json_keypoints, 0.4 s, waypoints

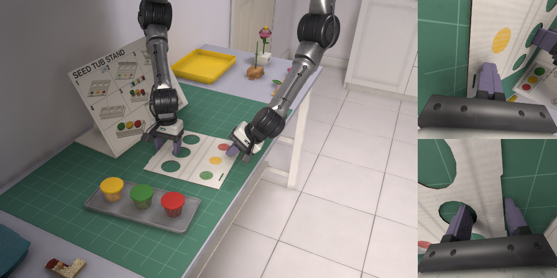R 338 -194 12, 0 0 -100, -18 -98 0, 56. L 335 17 25, -12 -63 -77, -13 -75 64, 0. Base. Camera 1368 145 784, -81 -16 -57, -20 98 1
{"right": {"points": [338.1, -193.7, 132.0, 345.0, -156.4, 12.0, 331.3, -231.0, 12.0]}, "left": {"points": [348.4, 93.0, 117.3, 333.3, 9.5, 31.9, 335.9, 24.6, 19.0]}, "base": [0.0, 0.0, 0.000]}

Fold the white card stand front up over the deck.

{"right": {"points": [337.3, -194.6, 130.0, 342.8, -165.6, 10.0, 332.1, -223.8, 10.0]}, "left": {"points": [348.0, 93.5, 117.4, 332.9, 9.8, 32.1, 335.5, 25.3, 18.9]}, "base": [-0.2, 0.1, 0.000]}
